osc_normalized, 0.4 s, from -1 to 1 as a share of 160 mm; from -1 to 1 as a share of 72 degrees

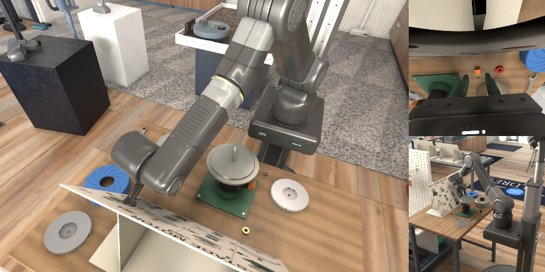R 570 -255 70, -34 0 -94, 2 -100 0, 38. Base. Camera 870 -35 614, -67 -26 -69, -40 92 4

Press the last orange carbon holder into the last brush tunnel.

[-0.092, -0.006, -0.248, -0.006, -0.003, -0.007, 0.32, 0.000, 0.000, 0.000]
